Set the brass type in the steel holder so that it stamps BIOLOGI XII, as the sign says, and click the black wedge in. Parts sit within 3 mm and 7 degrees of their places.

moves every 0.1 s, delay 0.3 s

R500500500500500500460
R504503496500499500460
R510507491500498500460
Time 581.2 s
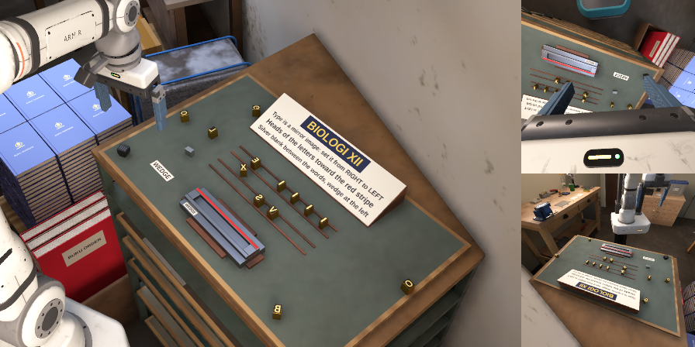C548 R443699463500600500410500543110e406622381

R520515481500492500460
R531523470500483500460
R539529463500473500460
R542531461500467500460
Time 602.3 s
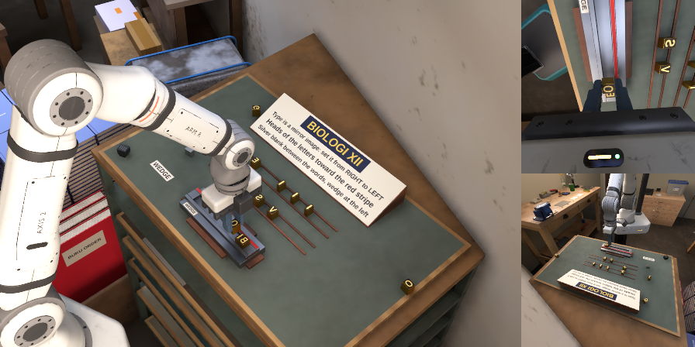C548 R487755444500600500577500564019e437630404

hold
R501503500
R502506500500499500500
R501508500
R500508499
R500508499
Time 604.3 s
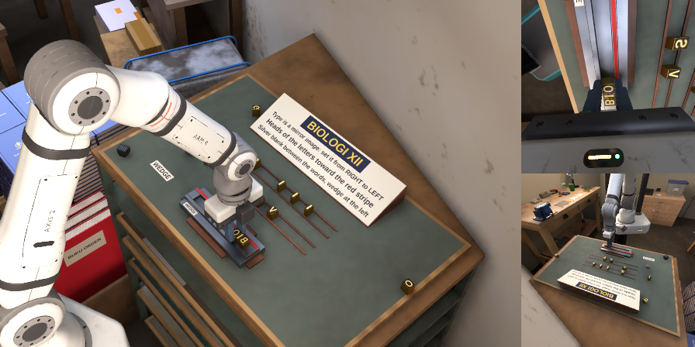C548 R488762443500600500576500565022e441632407

R500496500
R500491500
R498483508
R495477524
R492479541
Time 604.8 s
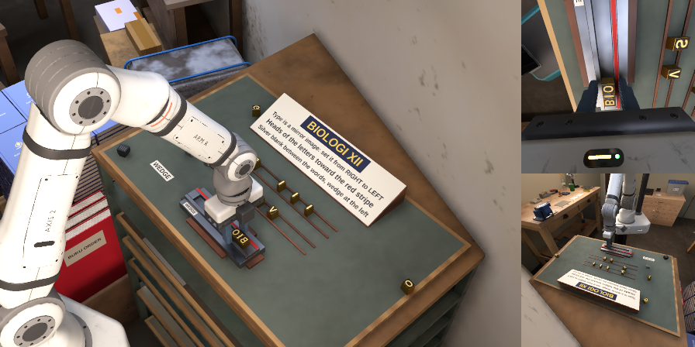C548 R488762443500600500576500565032e441632407

R489489554500499500500
R488499560
R488502562500499500500
R488502562
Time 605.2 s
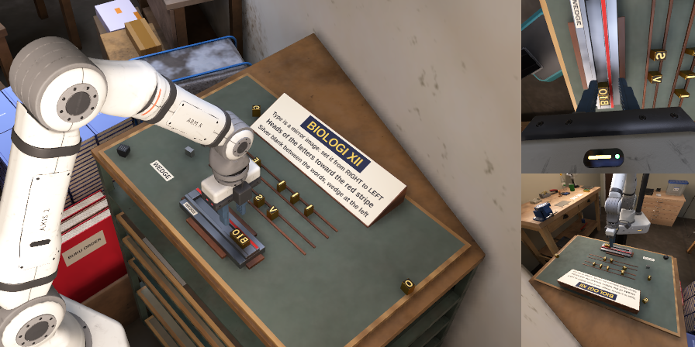C548 R486754452500600500576500565032e437631407

R487501562501499500500
R487501562
R488501562501499500500
R488502561
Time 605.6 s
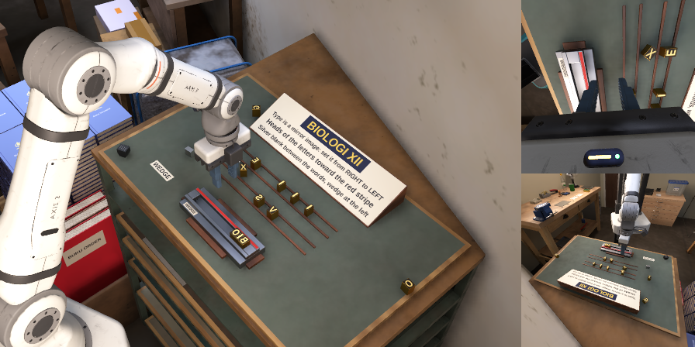C548 R481754476500600499575500566032e438636420

R488502561500499500500
R488504557
R490508551501499500500
R493511536
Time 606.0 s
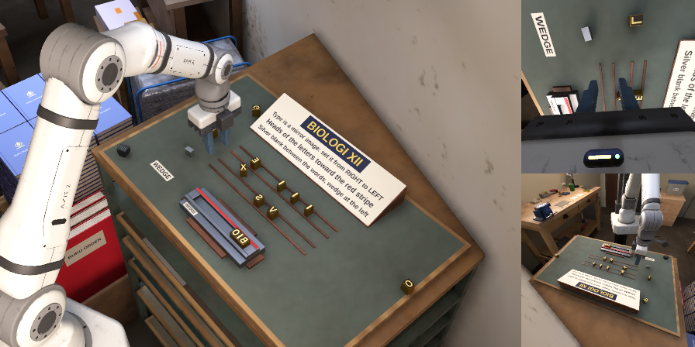C548 R476754501500600500574500567032e438644435

R496511517
R499508504
hold
hold
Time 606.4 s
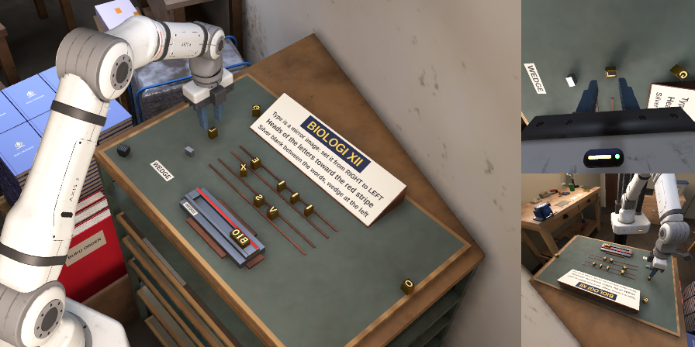C548 R472757522500600499574500568032e437655447

hold
hold
hold
R500505500
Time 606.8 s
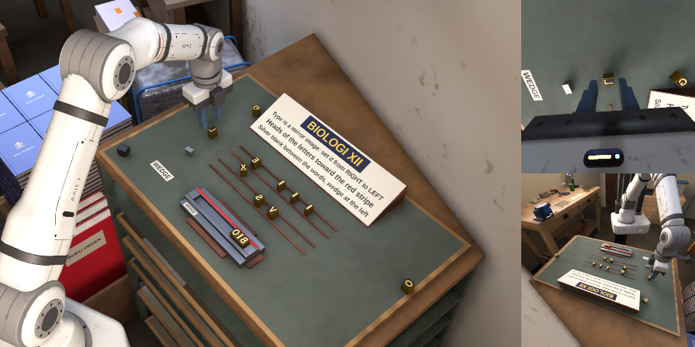C548 R471759523500600500574500568032e438657449

R500510500
R500514500
R501514500
R500511500
R500507500
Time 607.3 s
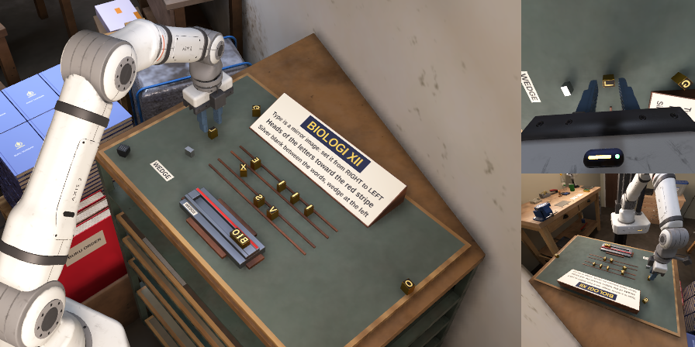C548 R472762523500600500574500568032e438657449

R500503500
hold
hold
hold
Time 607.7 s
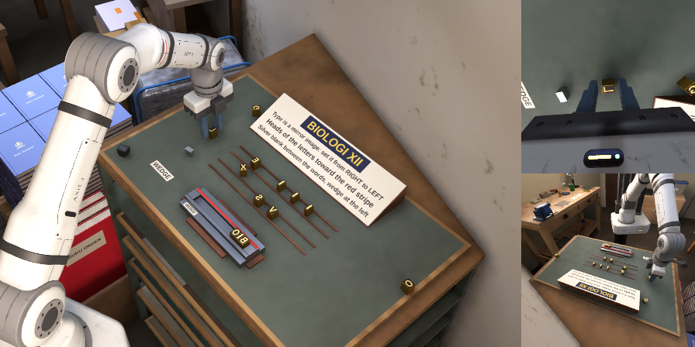C548 R472766523500600500574500568032e439659451

R500500500500500500468
hold
hold
hold
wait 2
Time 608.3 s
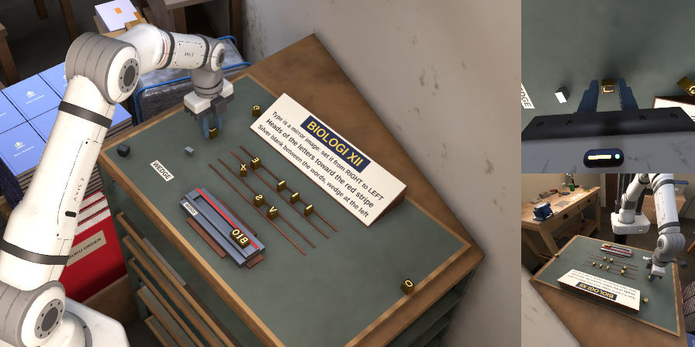C548 R472766523500600500574500568025e439660451

R500497500
R500492499
R501481494
R502468483
R505467467
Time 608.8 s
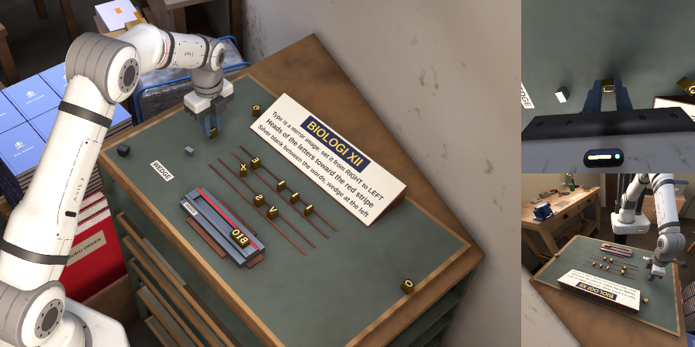C548 R472766523500600500574500568019e439659451

R508479450
R510492440499501501500
R511496437
R511496436499502500500
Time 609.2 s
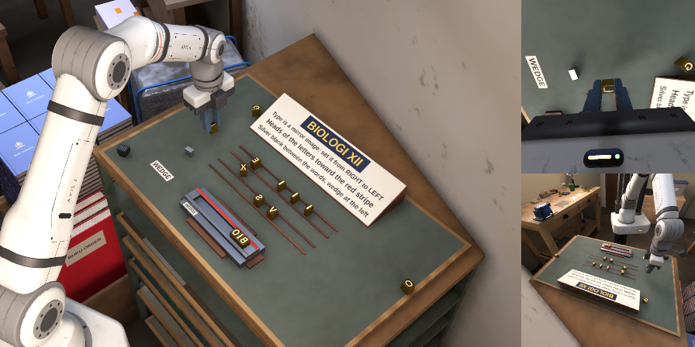C548 R473755514501600501574499568019e437652444

R511497436
R511497436
R511497436500501500500
R511497436
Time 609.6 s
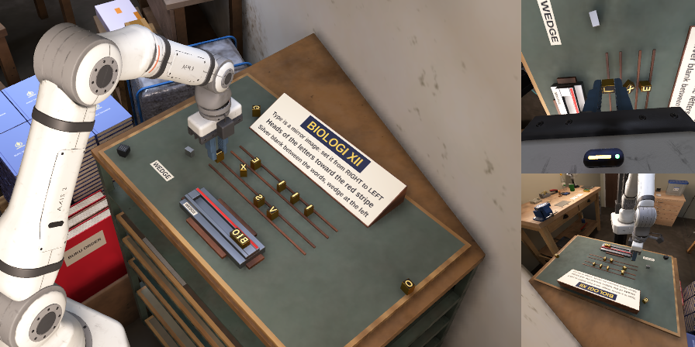C548 R478753488500600500575500566019e437640428

R510497437499501500500
R509500444499501500500
R508504456
R505507472
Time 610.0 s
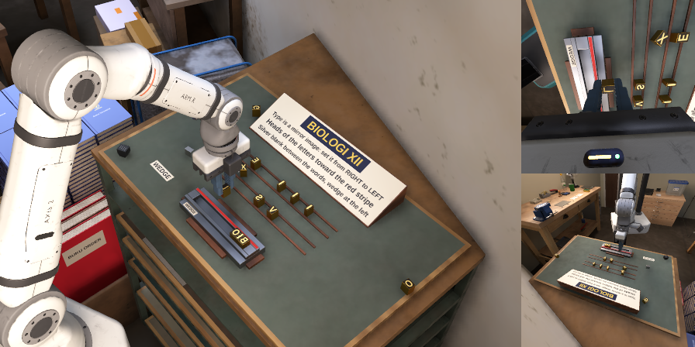C548 R482752463500600501576500565019e436632413

R503508488
R501506498
R500503501
hold
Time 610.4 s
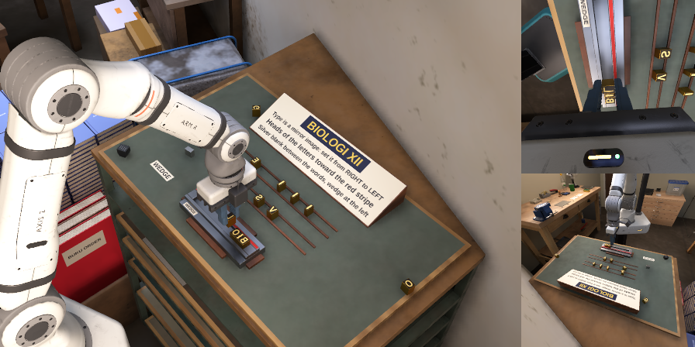C548 R485754447500600500576500565019e435629405

hold
hold
R501503500
R501506500
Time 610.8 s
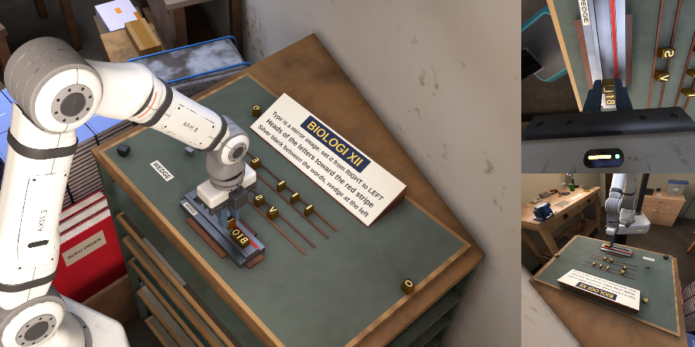C548 R485755447500600500576500565019e436630405

R500508500
R500508500
R500508500
R500508499
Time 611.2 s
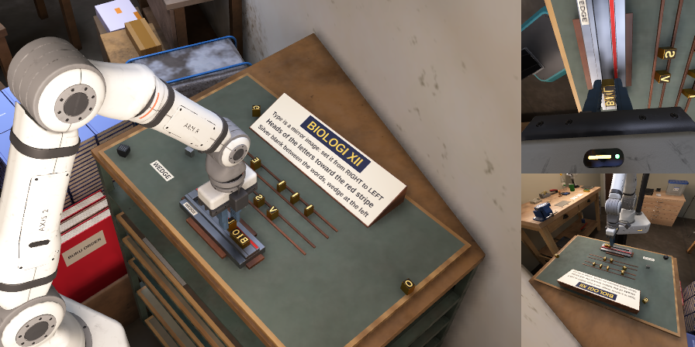C548 R485757447500600500576500565019e437630406

R500507499
R500506499
R501504499
R501503499
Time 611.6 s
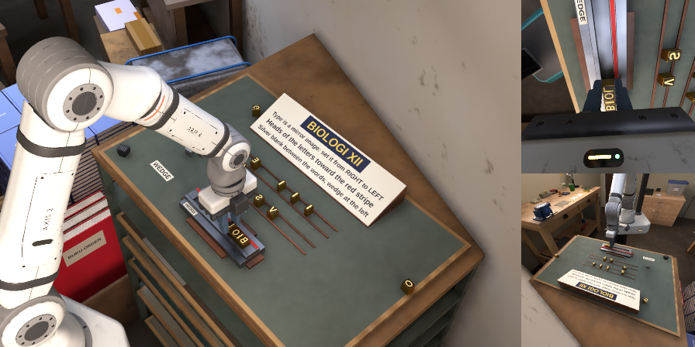C548 R485760447500600500576500565019e439631407

hold
hold
R500501499500500500513
hold
hold
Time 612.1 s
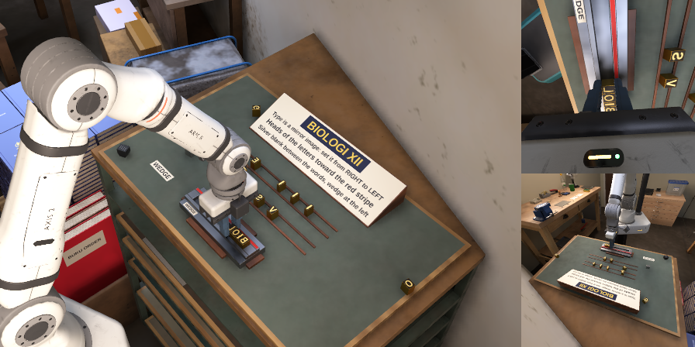C548 R485762446500600500576500565019e440632408

R500500500
hold
hold
R500496500
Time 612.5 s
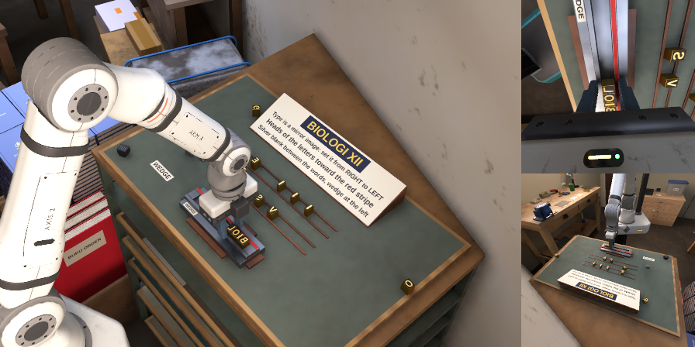C548 R486762446500600500576500565032e440632408

R500491500
R508483497500499500500
R523477492500496500500
R539479486500488500500
R551489482500479500500
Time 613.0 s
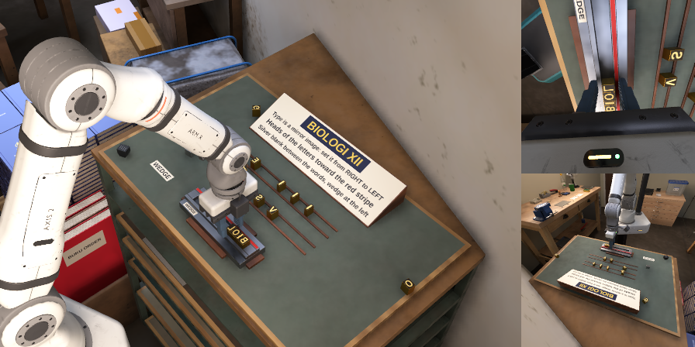C548 R485760446500600500576500565032e439631407

R557499480499472500500
R559502479499469499500
R558502479500468499500
R558501479500468499500
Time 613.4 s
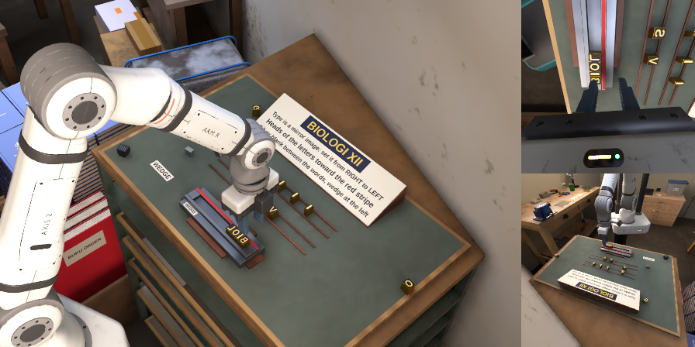C548 R499753442500600501565500576032e443632404

R559501479500468500500
R559501479500468499500
R559501478500468499500
R558501478500468499500
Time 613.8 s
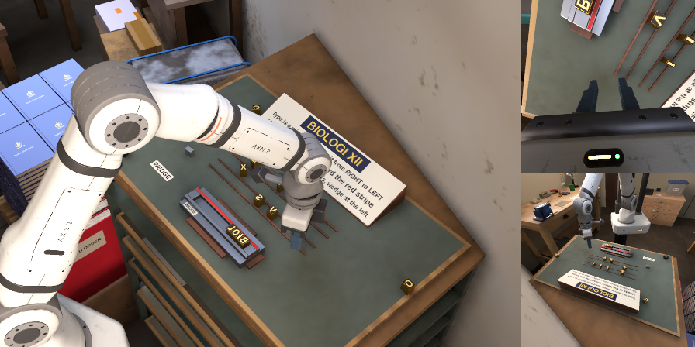C548 R523754434500600500527500596032e457639403

R558502479499468499500
R558502480499468499500
R555504481500473499500
R548508483500482500500
